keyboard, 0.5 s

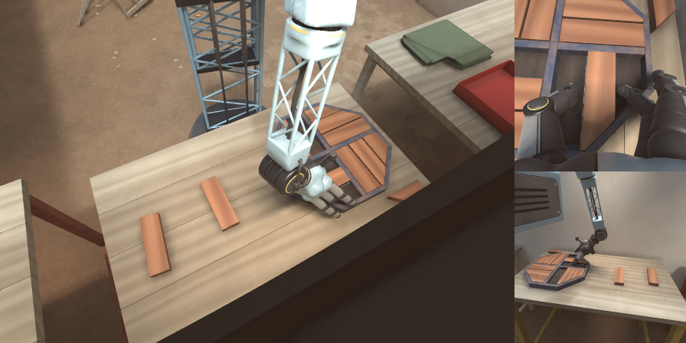R 219 744 372, 57 77 29, 46 0 -89, 59, tips 0 -42 176, 30 95 176, 0 40 178, -30 99 175. Base. Camera 1586, 1 88 48, 100 -1 0

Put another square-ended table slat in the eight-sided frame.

> a15 r35 s1 e4 j1 z2 index 0 25 -16 ring 0 25 -17
